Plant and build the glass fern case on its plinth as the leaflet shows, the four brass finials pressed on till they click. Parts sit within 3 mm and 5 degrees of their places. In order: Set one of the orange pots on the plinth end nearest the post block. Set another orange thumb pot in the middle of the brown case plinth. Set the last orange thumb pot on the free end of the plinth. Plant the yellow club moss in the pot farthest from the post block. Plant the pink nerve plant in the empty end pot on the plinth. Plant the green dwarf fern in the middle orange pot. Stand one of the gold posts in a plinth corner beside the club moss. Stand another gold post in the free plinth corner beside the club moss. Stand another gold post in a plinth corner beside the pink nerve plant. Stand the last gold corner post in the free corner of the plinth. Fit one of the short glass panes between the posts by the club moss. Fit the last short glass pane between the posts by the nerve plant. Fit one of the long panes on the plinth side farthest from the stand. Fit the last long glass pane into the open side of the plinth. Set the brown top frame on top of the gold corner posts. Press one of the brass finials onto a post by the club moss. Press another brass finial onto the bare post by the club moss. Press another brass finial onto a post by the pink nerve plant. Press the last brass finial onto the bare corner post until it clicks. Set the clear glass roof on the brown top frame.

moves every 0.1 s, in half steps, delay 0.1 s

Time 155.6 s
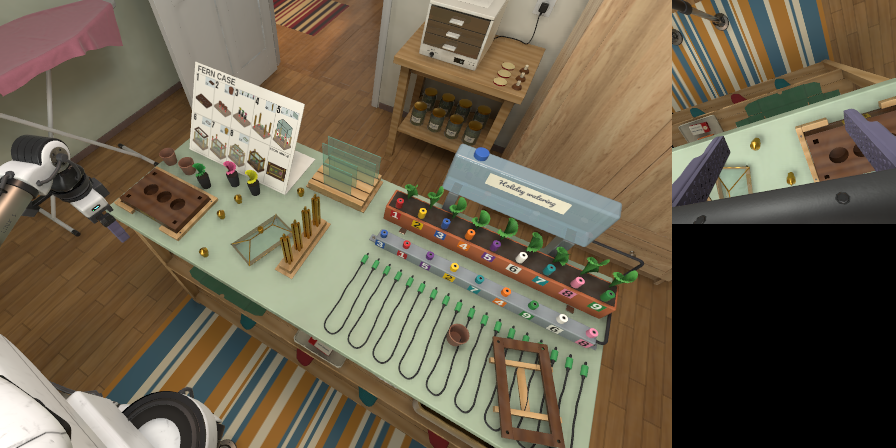C557 R371677363500600500421500561110e361632274

hold
B503503504
B511509514
B521518527
B531527540
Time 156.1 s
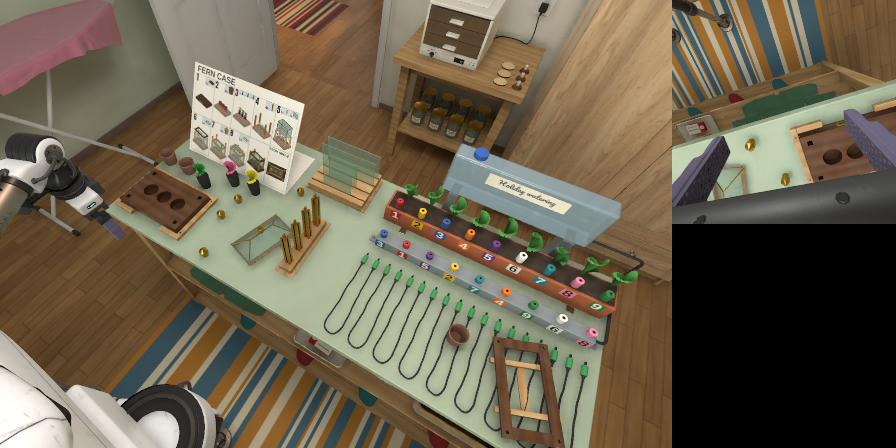C557 R364677367500600500418500558110e358632278

B537534550
B541538556
B543540557
B542538555
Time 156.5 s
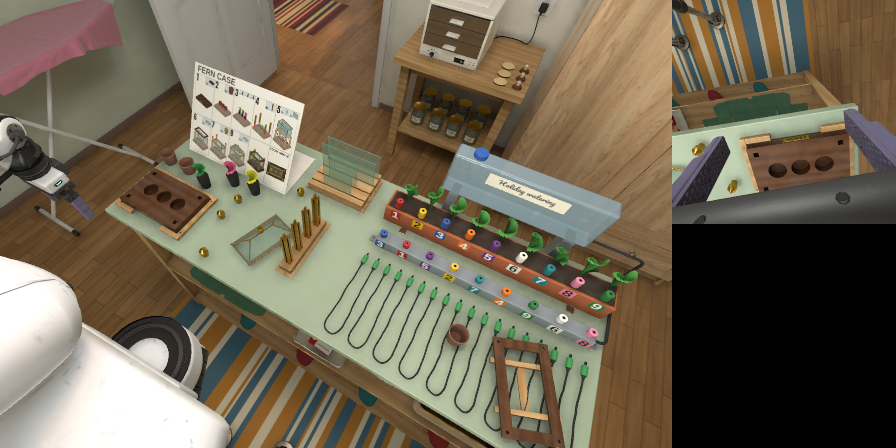C557 R336677381500600500410500544110e344632292

B537534550
B530527541
B521519529
B511510515
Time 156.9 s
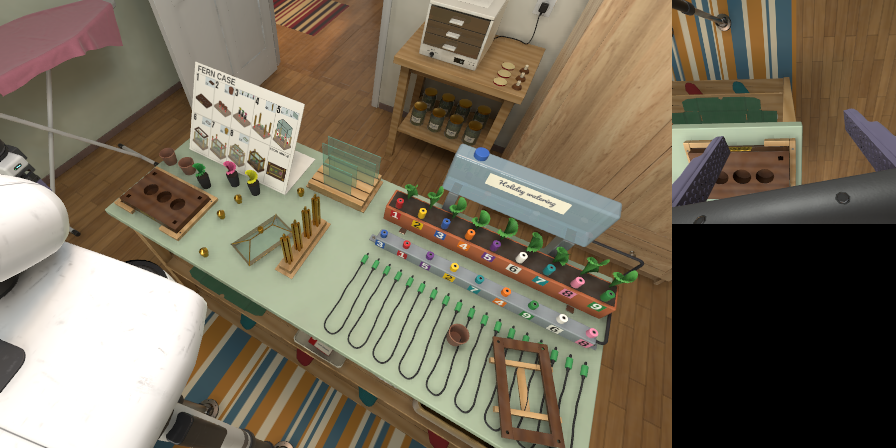C557 R312678390500600499405500532110e331632302

hold
hold
hold
hold
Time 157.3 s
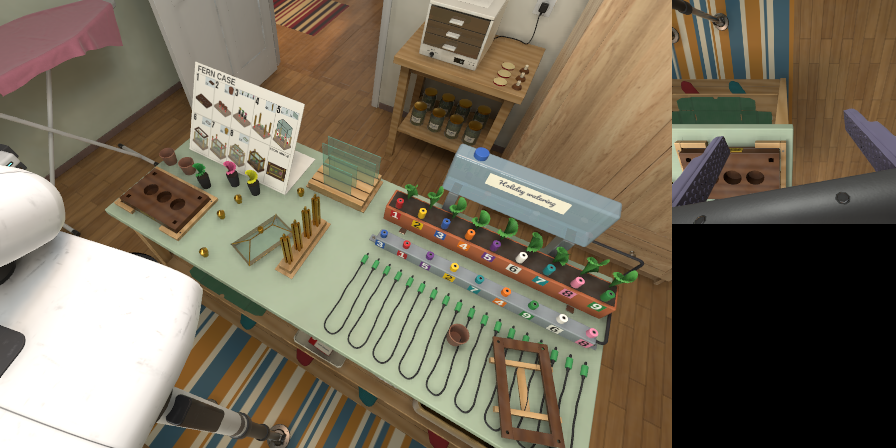C557 R311677389500600500405500532110e330632302

hold
hold
R503502504500502500460
R519510519500512500460
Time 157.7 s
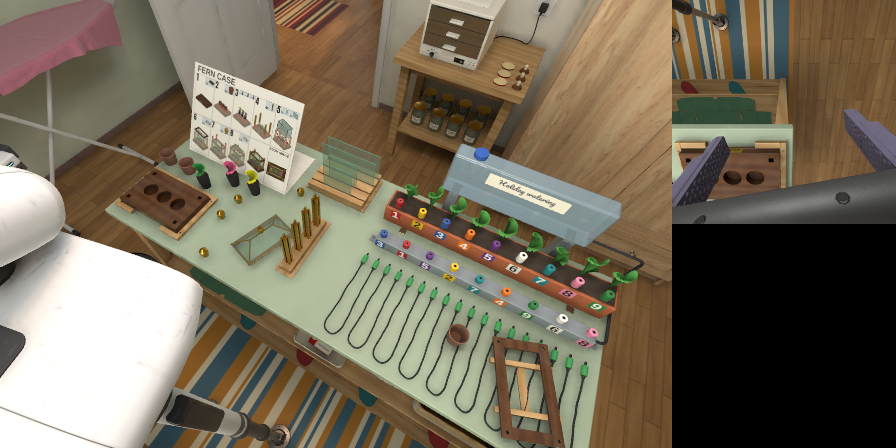C557 R311678390500600500405500532110e330632302

R538520536500522500460
R553528550500532500500
R560534557500536500500e497512547
R563534561500538500472
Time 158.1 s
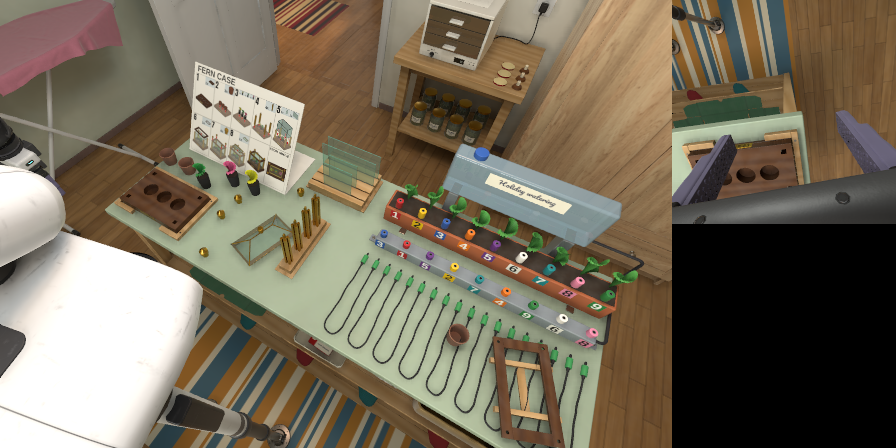C557 R321683399500600499414500551082e329635310

R565532562500538500500
R565534562502538500500
R563536561502536500500e505516556
R563534561500536500500
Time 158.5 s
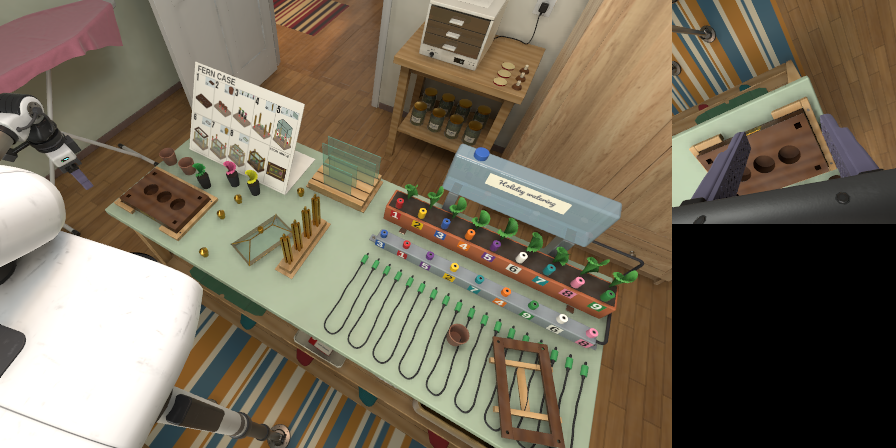C557 R334690413500600500432500573068e330640322

R563534561500538500500
R565534560500538500500
R563534561500538500500e516520562
R563534561502538500500e521516566
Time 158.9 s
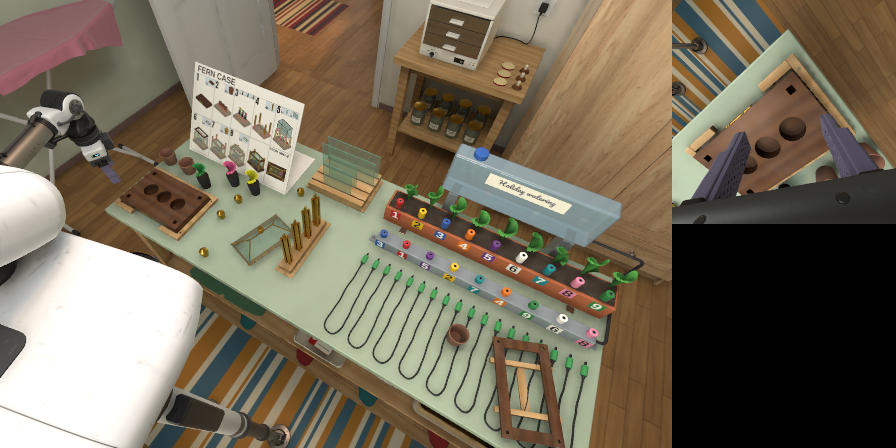C557 R348698426500600499455501589068e332644337

R563534561502538500500e525516567
R563534561500538500500
R565534560500538500500
R565534560502536500500
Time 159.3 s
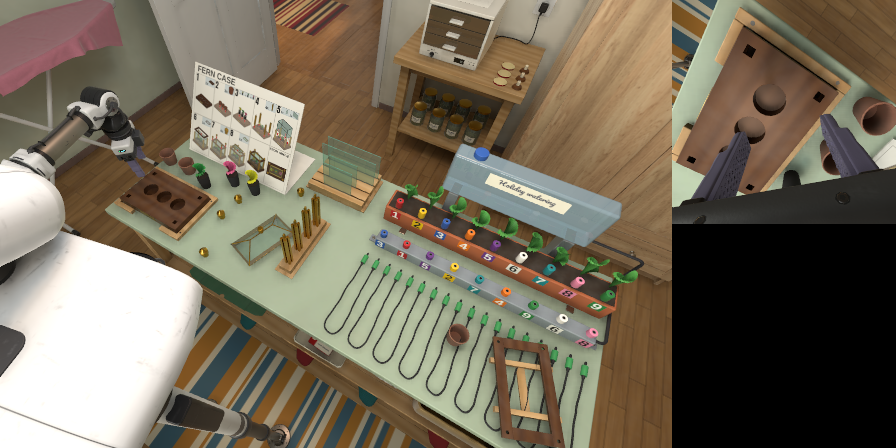C557 R361705439500600499482501598068e338649351

R563534561502536500500e539522563
R563534561500538500500e544518562
R560532559500536500500e549518563
R553528550502530500500e540518548
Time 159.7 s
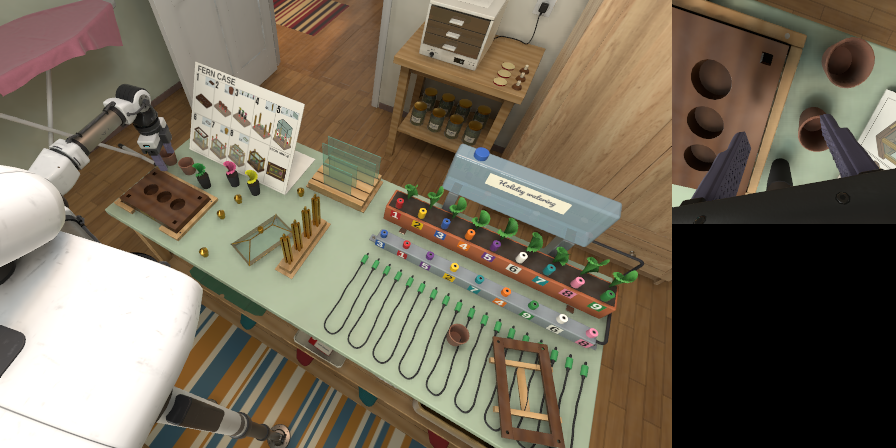C557 R375712452500600499509501600068e348653365

R538520536502524500500
R521510519
R507504507500504500500
hold
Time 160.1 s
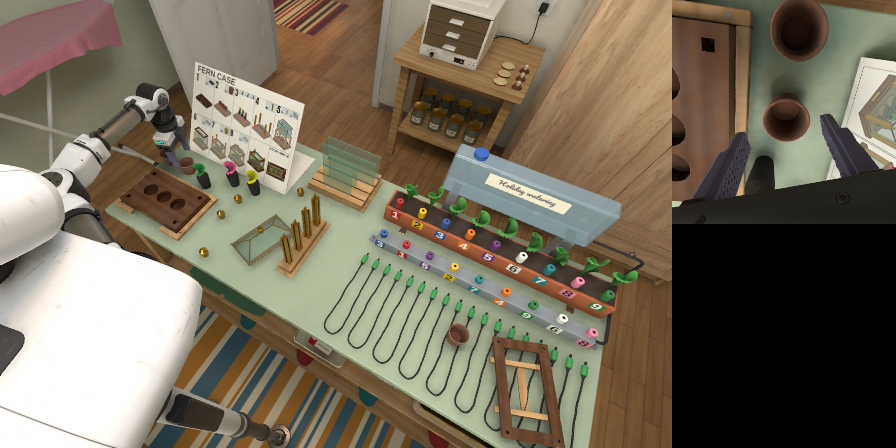C557 R380715457500600500520500598068e352655370

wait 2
R500500500
R500506500
R502520502
R503530504
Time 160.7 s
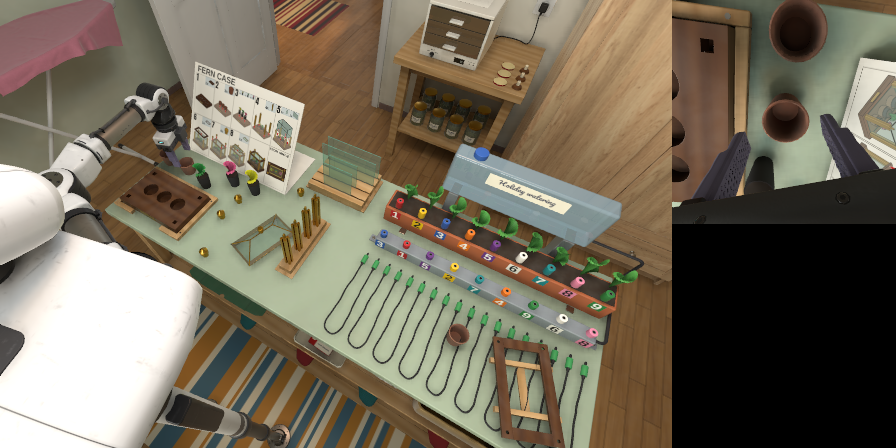C557 R380716457500600500520500598068e352656371

R500536502
R500534500
R500532500
R500522500
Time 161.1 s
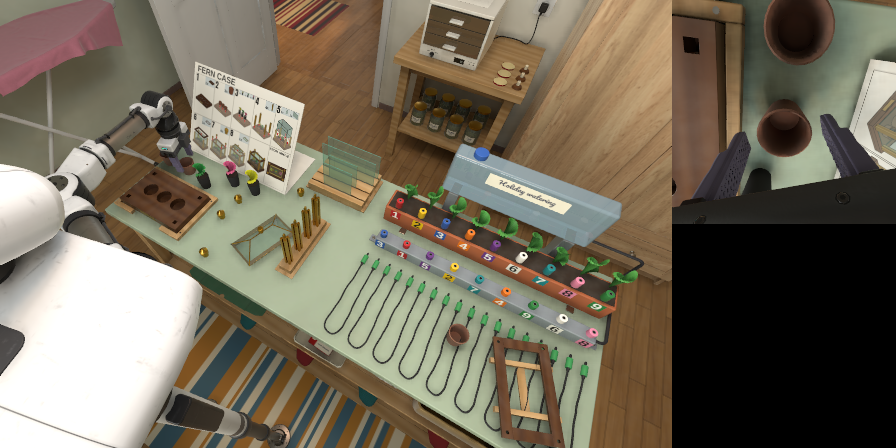C557 R380723457500600500520500598068e353660371

hold
R500502500
hold
hold
R500500500500500500496
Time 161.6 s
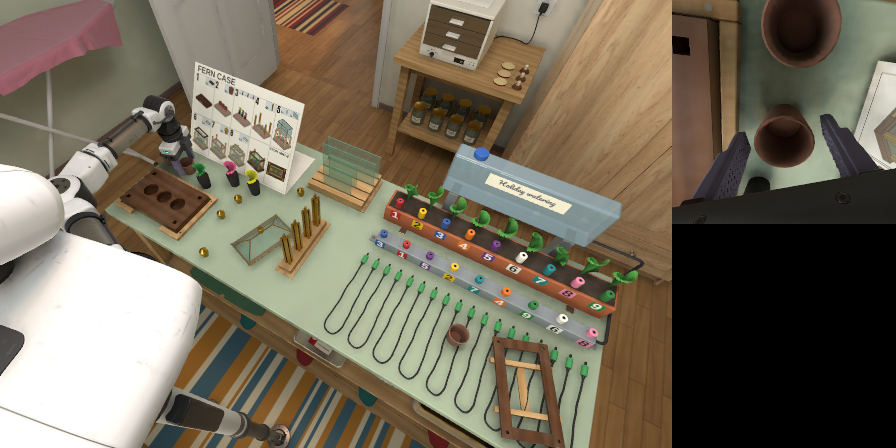C557 R380725457500600500520500598068e353661371

hold
hold
hold
R500500500500500500496
hold
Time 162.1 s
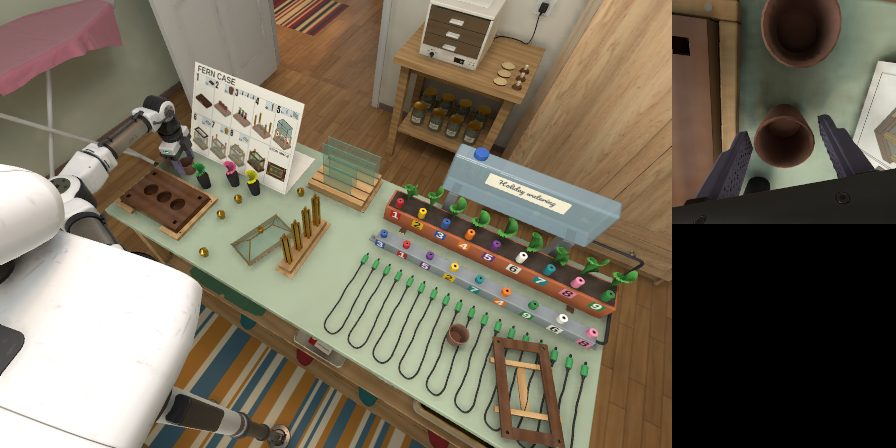C557 R380725457500600500520500598060e352661371

R500500500500500500496
hold
R500500500500500500496
hold
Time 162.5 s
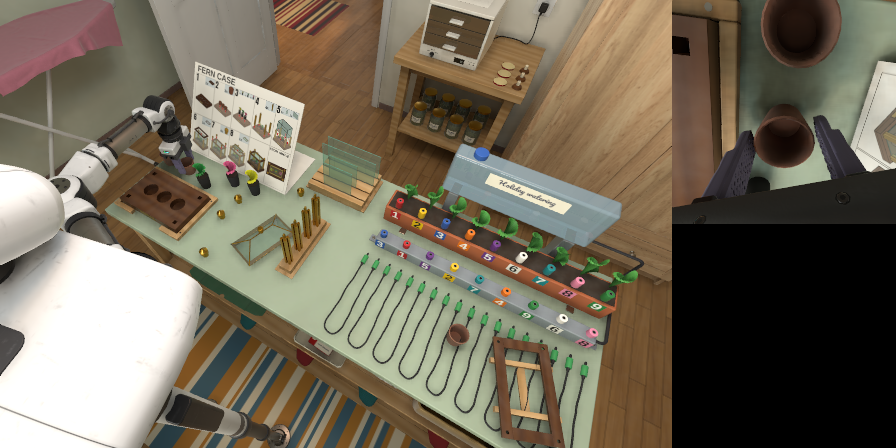C557 R380725457500600500520500598052e352661371

R500500500500500500496
hold
R500500500500500500496
hold
R502482498e500482500
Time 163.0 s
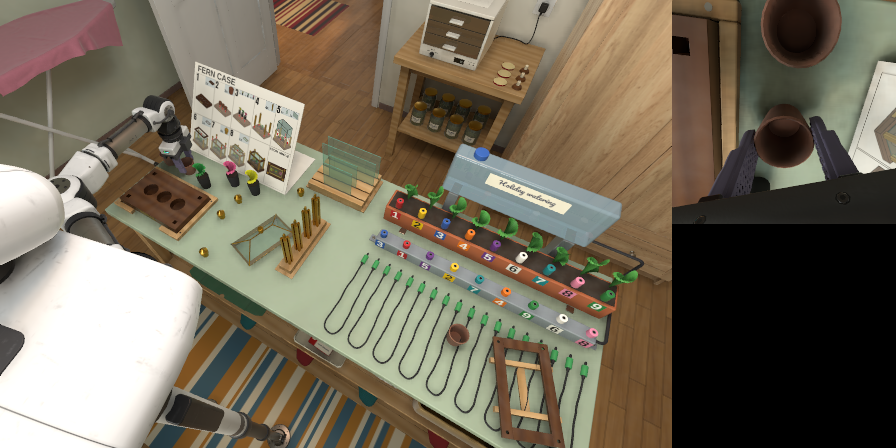C557 R380725457500600500520500598049e352661371

R501452496
R499426482500504500500
R499418458500510500500
R501426431500518500500e459456450
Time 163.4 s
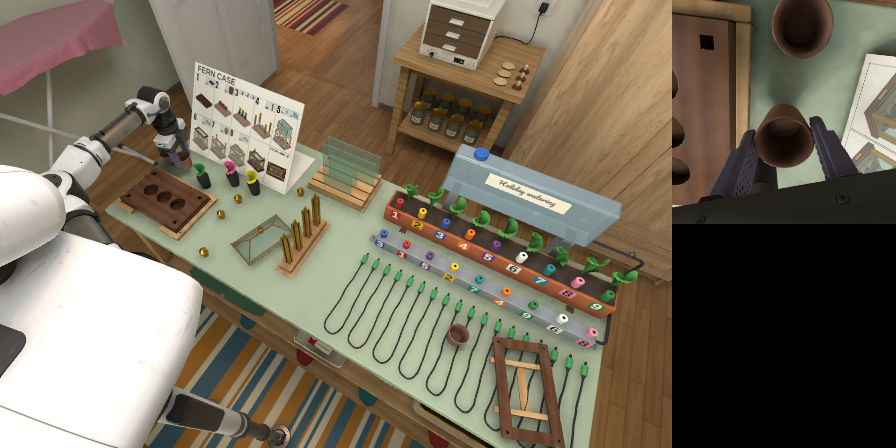C557 R380710451500600500525500597049e349654367

R502442413500522500500e451460433
R502460402498524500500e450474427
R503476396498524498500e451486425
R502506400498522498500e456500426
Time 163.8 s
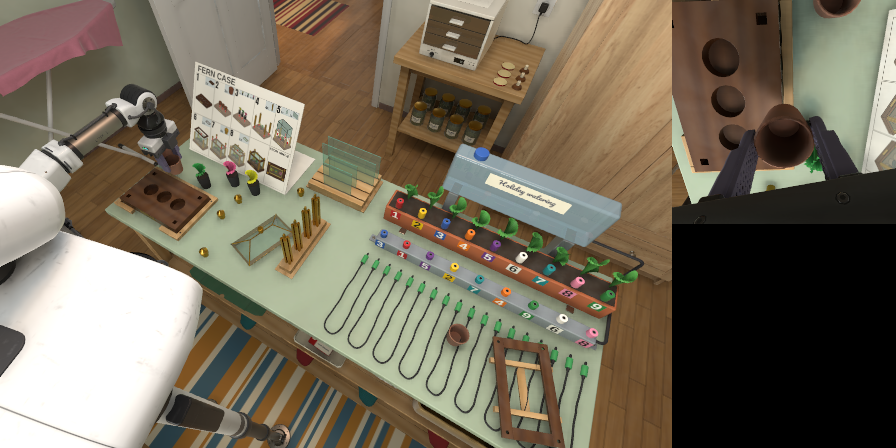C557 R381703433500600500539500592049e339648352

R502540411498520500500e461516433
R502562427498518500500e469528448
R504560447500514498500e477526459
R500540465500508498500e488520478
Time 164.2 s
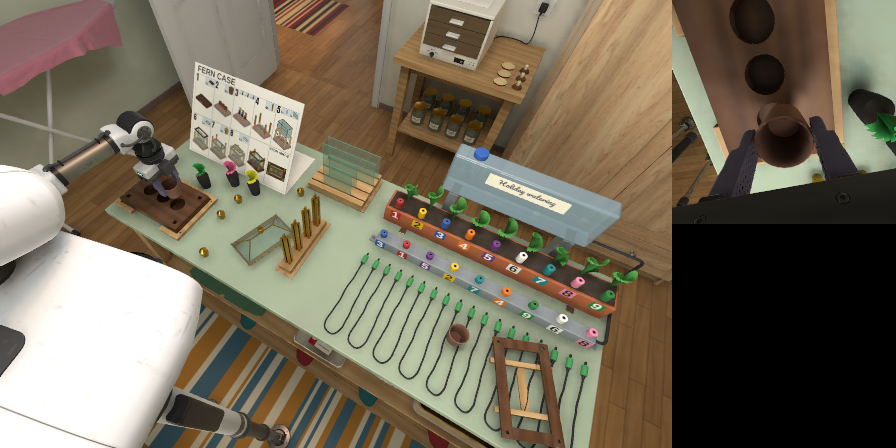C557 R381713417500600500551500586049e332652340

R499518484
hold
hold
hold
R502502502
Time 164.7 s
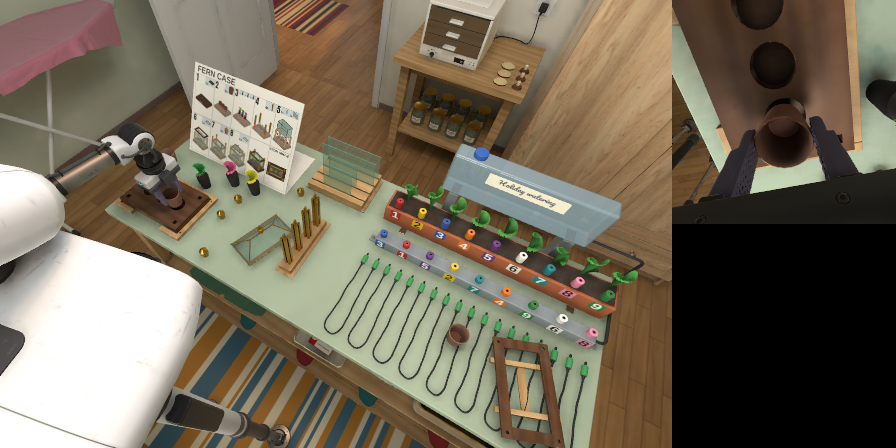C557 R381715415500600500552500585049e332653339

R502508502
R502516500
R500520500
R500520500
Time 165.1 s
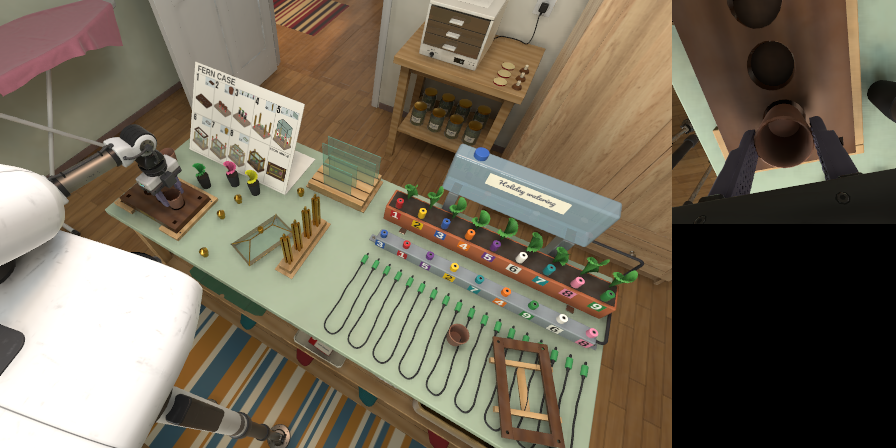C557 R382718415500600500552500585049e332655339

R500520500
R500520500
R500520500
R500512500
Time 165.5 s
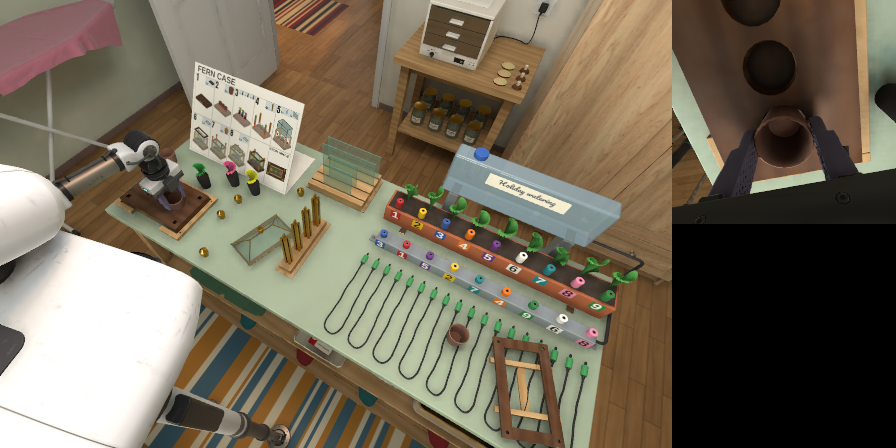C557 R382722415500600500552500585049e332657340

hold
hold
R500502500500500500519
hold
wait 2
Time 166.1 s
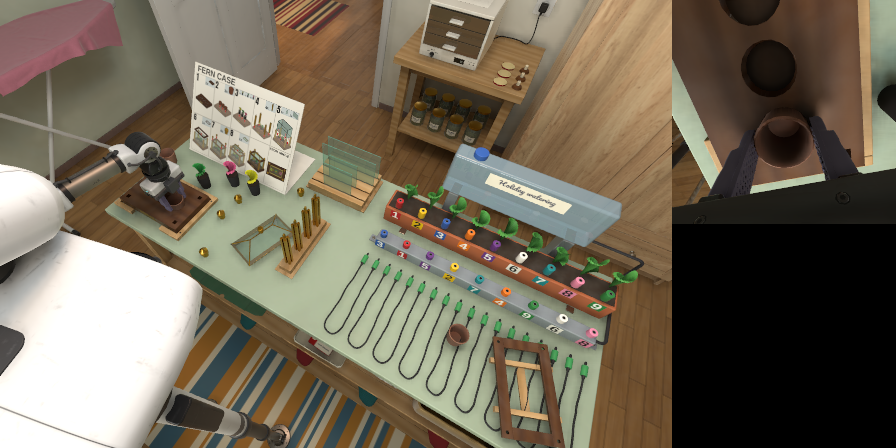C557 R382723415500600500552500585060e332658340

hold
hold
R499484504
R496458511
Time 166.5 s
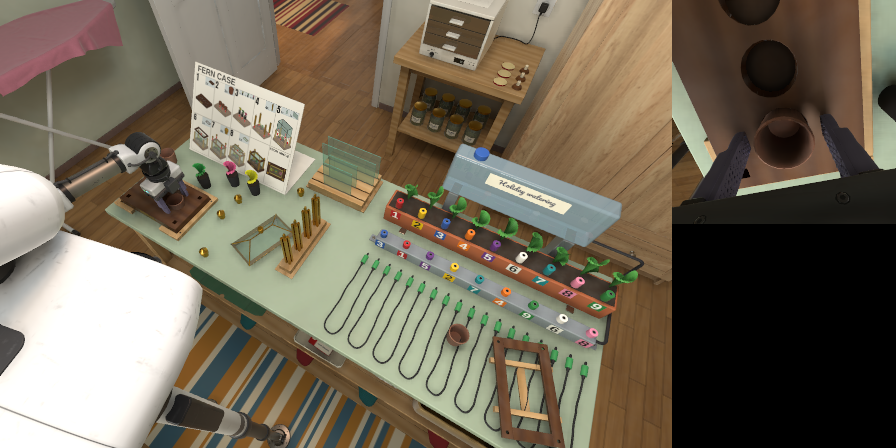C557 R381722415500600500552500586068e332657340

R490442526e511466516
R482442550
R475458571
R469484586
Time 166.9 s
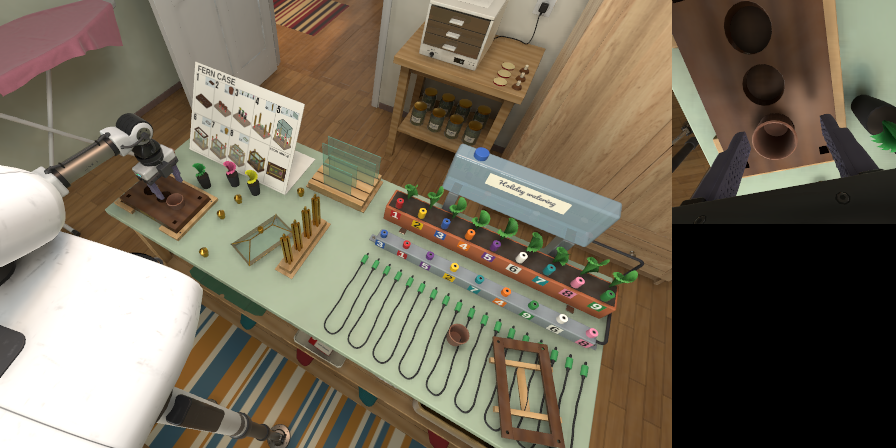C557 R378711425500600500552500585068e335652345

R466502591e532506560
R466510593e536508561
R466512593e543506566
R466512593
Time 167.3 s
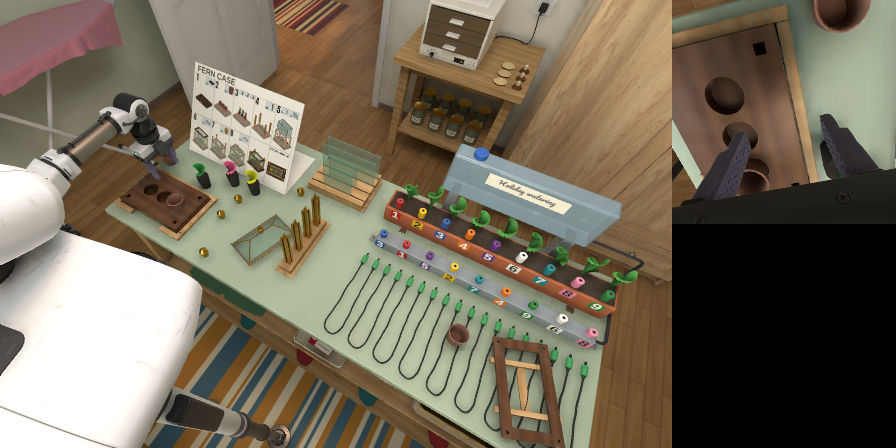C557 R370712447501600499552500586068e342654359

R466512591
R466512591
R469512582
R476508565
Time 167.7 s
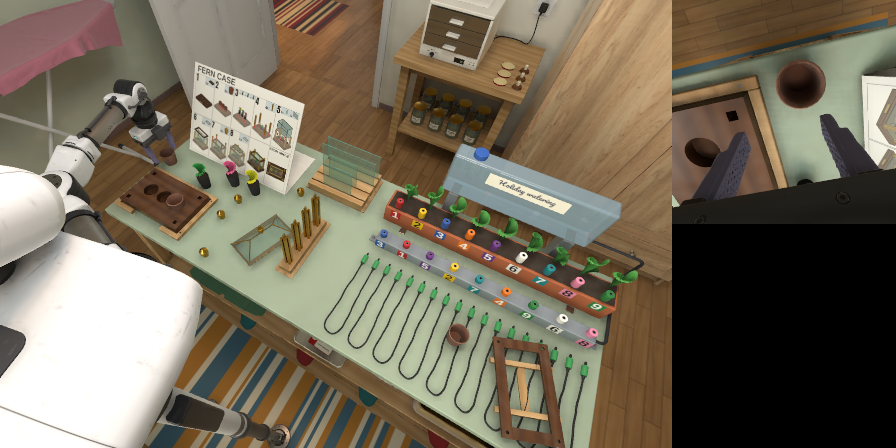C557 R364714463501600499552500585068e355657373

R484506541
R493504519
hold
hold
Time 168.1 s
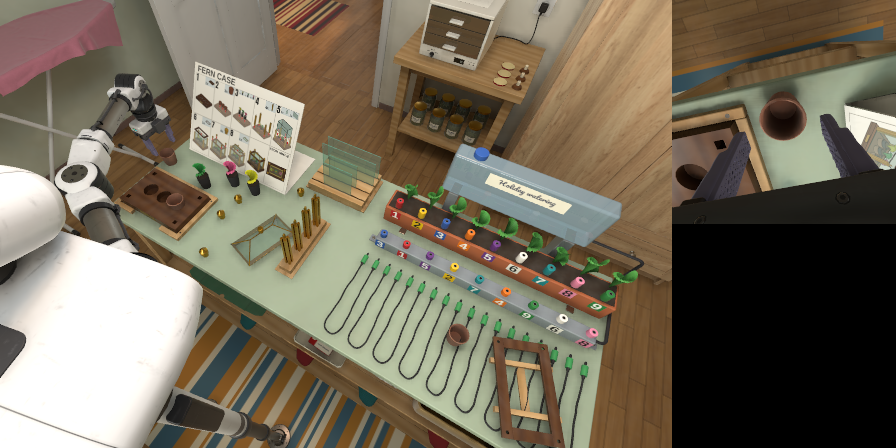C557 R362715469501600500552500585068e361658378

hold
R498514500
R498528500
R498536500
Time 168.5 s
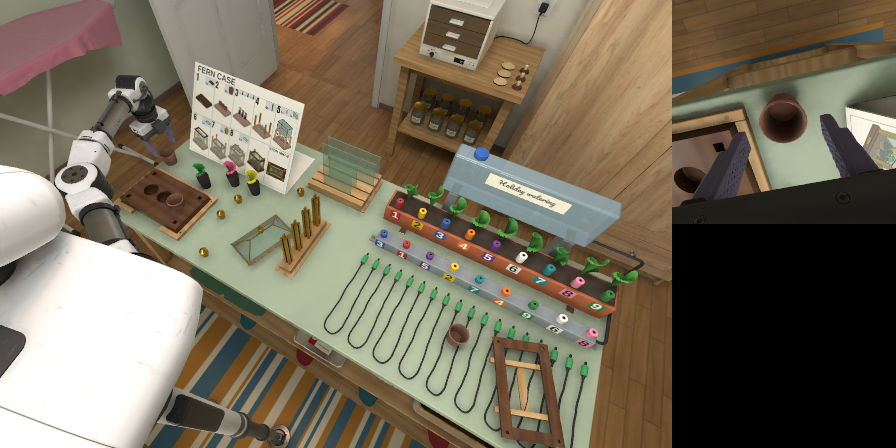C557 R362718469500600500552500585068e361660378

R500536500
R500534500
R500528500e500506502
R500516500
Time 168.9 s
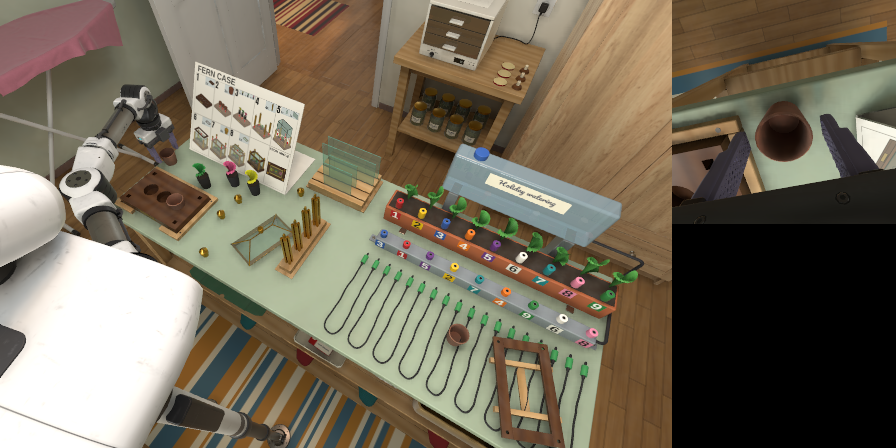C557 R362725469500600500552500585068e361663378

hold
hold
hold
R500500500500502500496
hold
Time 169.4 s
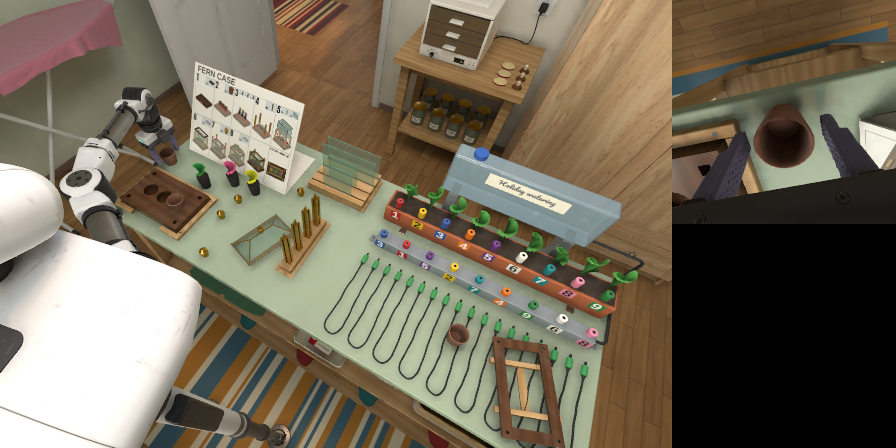C557 R362725469500600500552500585068e361663378

R500500500
R500500500500500500496
hold
R500500500500500500496
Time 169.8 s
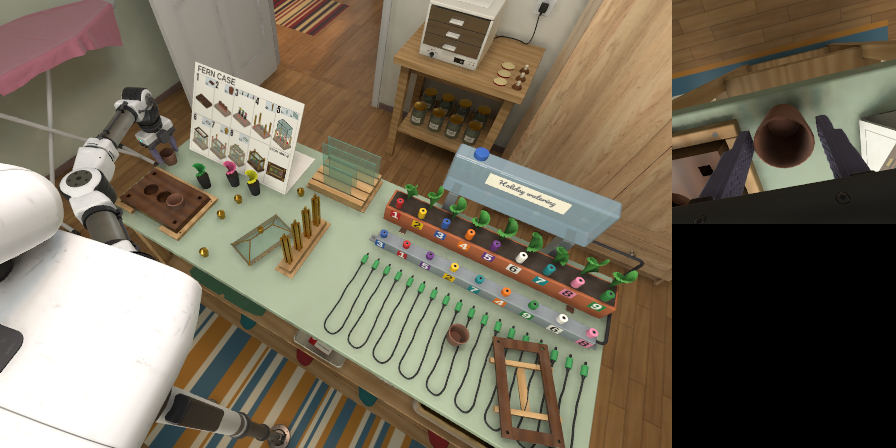C557 R362725469500600500553500585060e361663378

hold
R500500500500500500496
hold
R500500500500500500496
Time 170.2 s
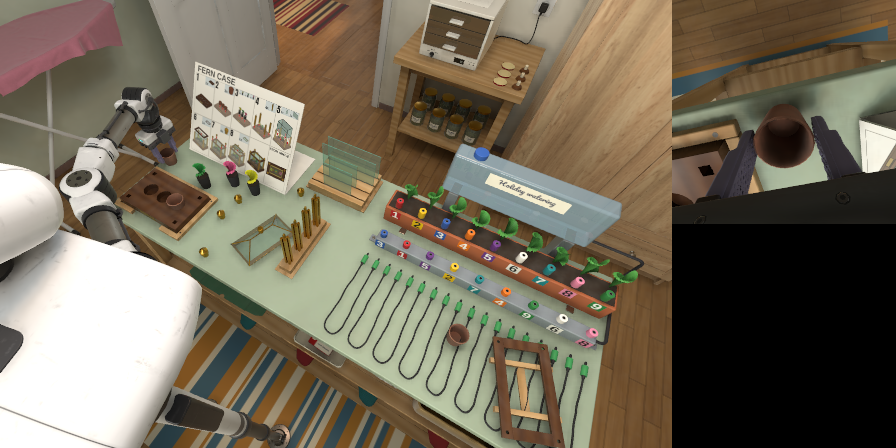C557 R362725469500600500553500585050e361663378

hold
hold
R500494500500500500496
R500470498
R501442492
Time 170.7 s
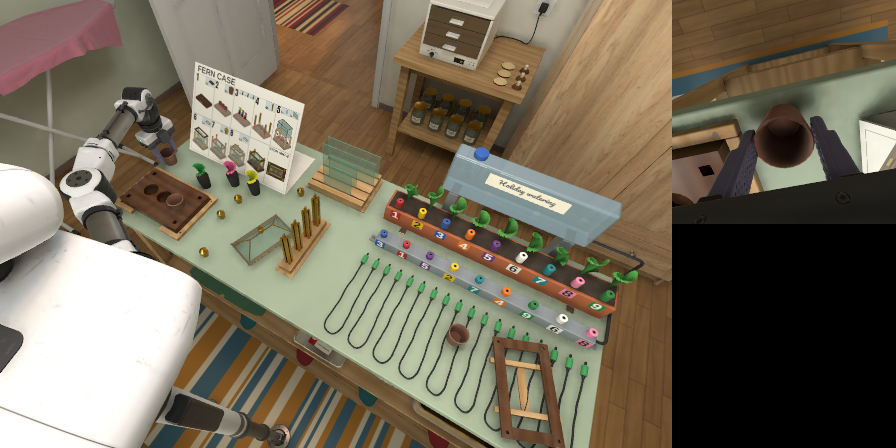C557 R362724469500600500553500585050e361662378

R505432467
R510440440e440460445
R513464417
R517490404
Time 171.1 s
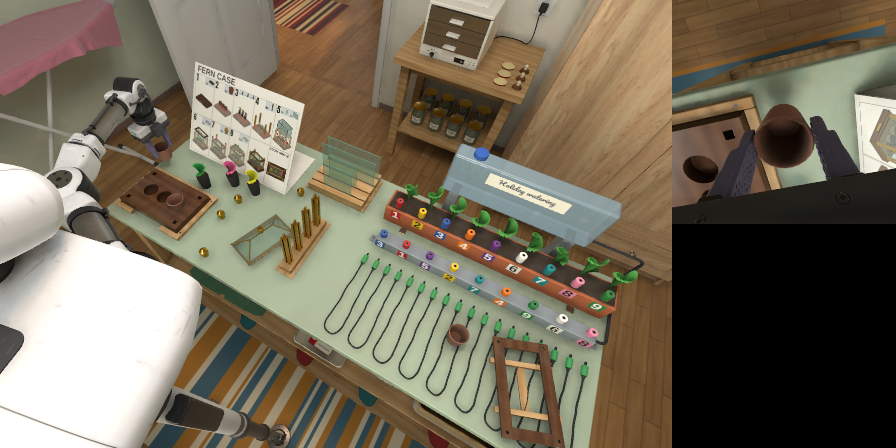C557 R363711457500600500553500585050e350655367

R518504400e434494418
R518510398e442496418
R516512398498500500500e451496423
R517514402e458502426
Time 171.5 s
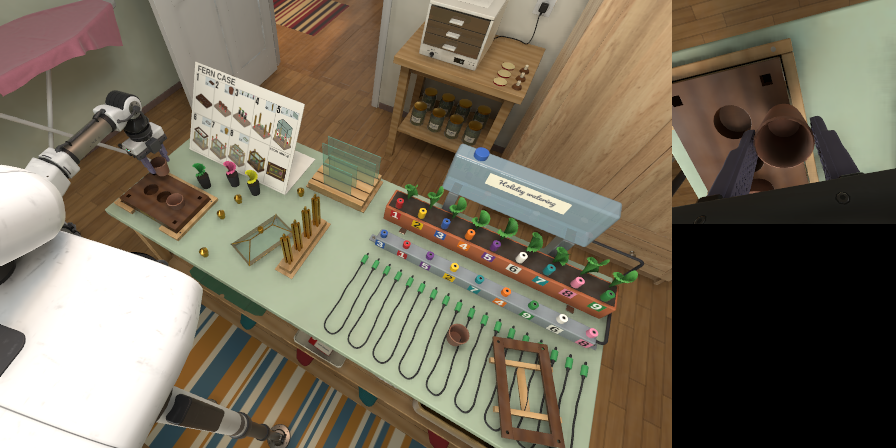C557 R367713436500600501553500585050e337654350

R513514419e468504438
R510514440e478500453
R507510466e490502477
Re497502492
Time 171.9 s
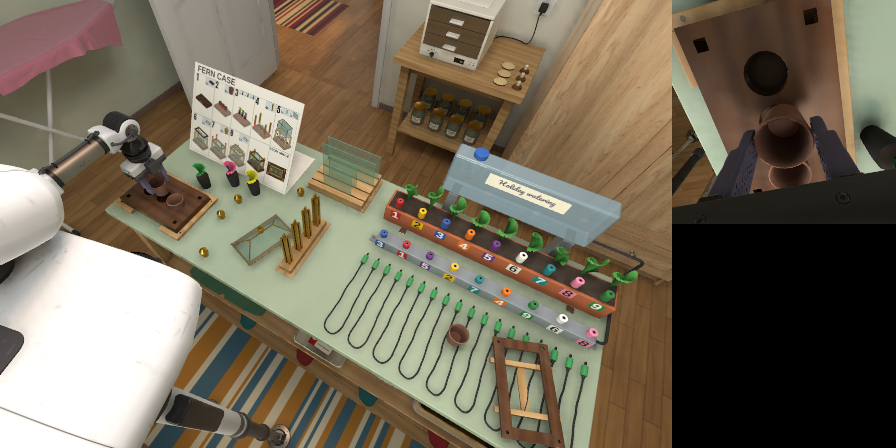C557 R369715423500600500553500585050e332654340

hold
hold
R500504502
R500508502
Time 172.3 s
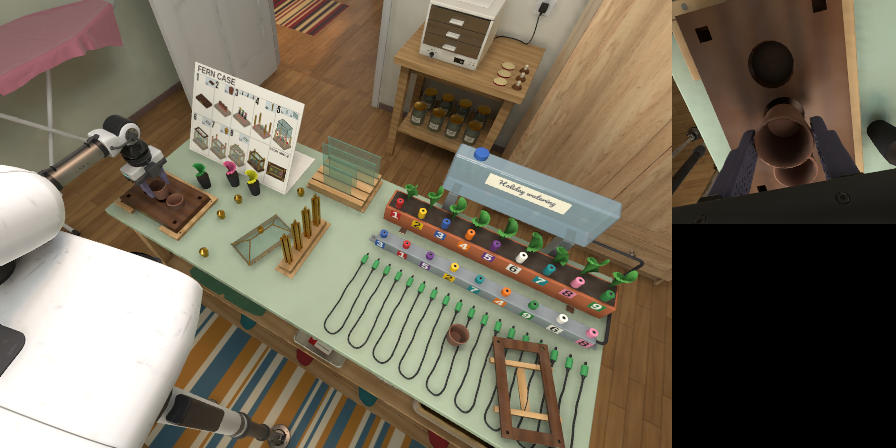C557 R369715423500600500553500585050e332654340

R500514502
R500520500
R500522500
R500520500
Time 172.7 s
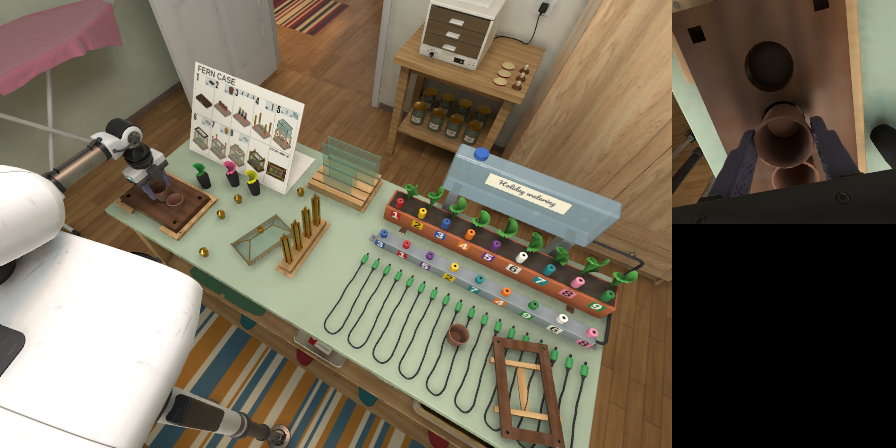C557 R369719423500600500553500585050e332656341

R500520500
R500520500
R500512500
R500504500
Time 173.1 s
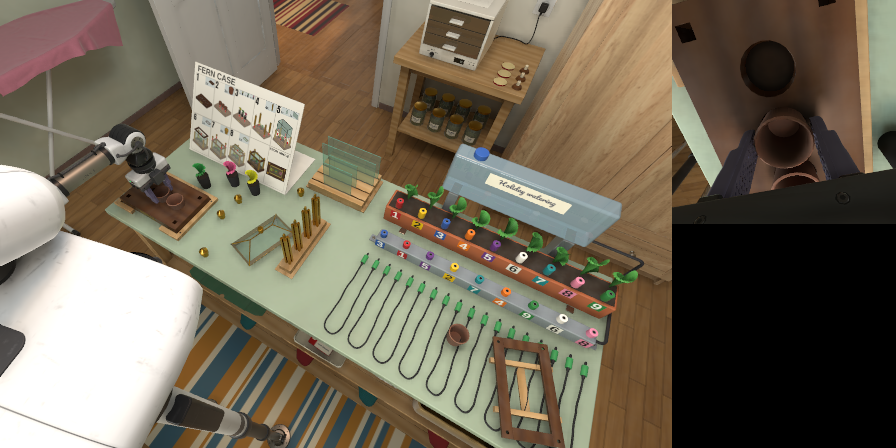C557 R369723423500600500553500585050e332659341

hold
hold
R500502500500500500518
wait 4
R500500500
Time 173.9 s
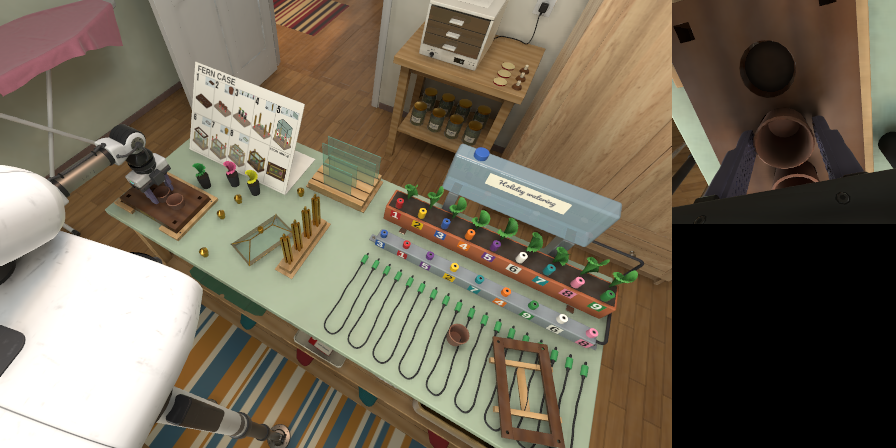C557 R369723423500600500553500585067e332659341

hold
hold
R508484497
R521456491500502500500e502470500
R543440479500504500500e504460501
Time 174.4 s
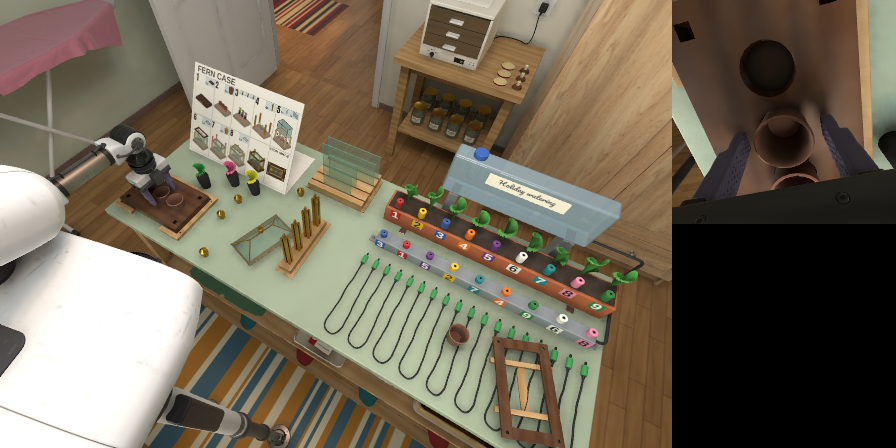C557 R371719422500600500553500585068e332656340

R569442464500506500500e504462499
R586454458500508500500
R594464454500508500500
R598470452498510500500e511482520
